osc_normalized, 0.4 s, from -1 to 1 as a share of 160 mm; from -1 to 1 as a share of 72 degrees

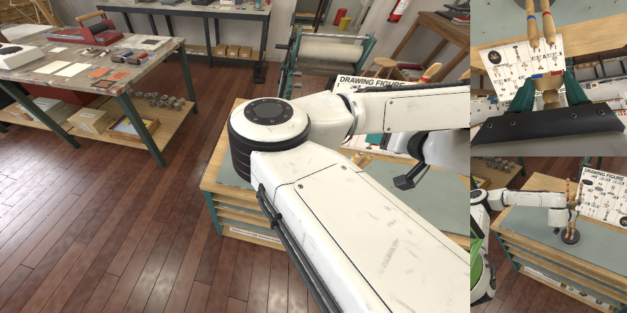R 830 -223 1095, 74 -19 -64, 24 97 0, 53. Base. Camera 517 194 1422, 62 -1 -79, -1 -100 0

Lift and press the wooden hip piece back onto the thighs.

[0.004, -0.001, -0.210, 0.000, 0.000, 0.000, 0.09, 0.000, 0.000, 0.000]
